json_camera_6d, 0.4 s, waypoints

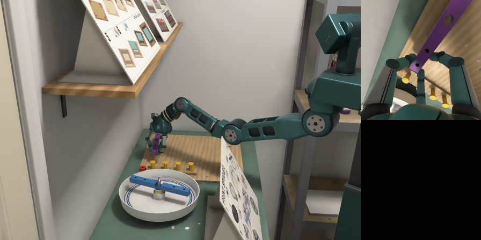R -110 129 1753, -23 90 38, 97 22 7, 36, tips 0 -21 156, 25 15 153, -25 14 153. Base. Camera 869, 1 -92 -39
{"arm": {"position": [-0.110, 0.129, 1.753], "rotation": [0.027, -0.387, 0.922, 0.973, 0.222, 0.065], "gripper": 0.036, "thumb": [0.000, -0.021, 0.156], "index": [0.025, 0.015, 0.153], "middle": [-0.025, 0.014, 0.153]}, "base": [0.000, 0.000, 0.000]}

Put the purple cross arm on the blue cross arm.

{"arm": {"position": [0.019, 0.105, 1.665], "rotation": [0.026, -0.387, 0.922, 0.974, 0.219, 0.065], "gripper": 0.021, "thumb": [0.000, 0.003, 0.146], "index": [0.018, 0.010, 0.150], "middle": [-0.016, 0.009, 0.150]}, "base": [0.000, 0.000, 0.000]}
